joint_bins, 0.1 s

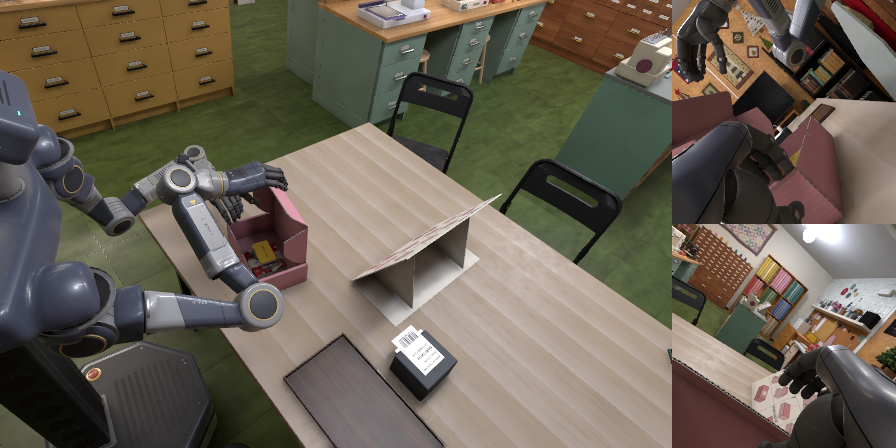R joints 10 77 -62 113 10 -106 63, 512 -7 315, 57 1 -82, 82 1 57, 60, tips 15 9 124, 21 84 125, 4 84 125, -12 84 122, -28 87 109. L joints 48 30 -34 77 96 -100 -88, 460 167 77, 17 -64 -75, 2 76 -65, 30, tips 15 -24 124, 21 -69 125, 4 -69 125, -12 -70 122, -28 -72 109. Torso joints 466. Base. Camera 197 -702 992, 43 55 -71, 85 -52 11

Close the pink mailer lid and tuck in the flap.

124 132 137 115 139 126 122 158 128 128 128 128 128 128 128 128 128 128 128 128 128 128 128 128 128 128 128 128 128 128 71 128 128 128 128 128 128 128 128 128 128 128 128 128 128 128 128 128 128 128
